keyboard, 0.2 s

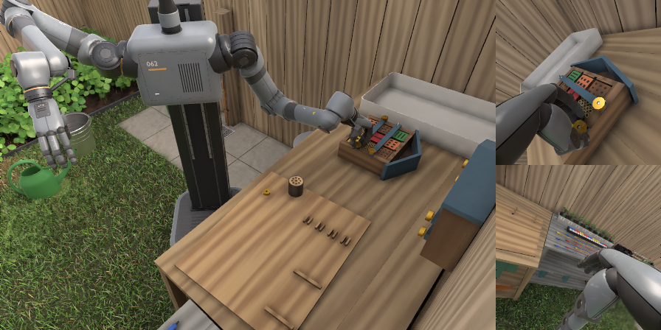R -518 593 727, 1 100 0, 37 0 -93, 96, tips 17 -13 122, 29 106 123, 6 107 125, -18 107 121. L 362 847 997, 0 100 -1, -87 -1 -50, 27, tips 17 -25 123, 26 -69 125, 6 -67 125, -13 -40 67. Base. Camera 946, -4 68 73, 100 5 0

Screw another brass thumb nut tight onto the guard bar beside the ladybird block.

L> a1 f1 w1 x8 thumb 0 -2 0 index 0 3 0 middle 0 4 0
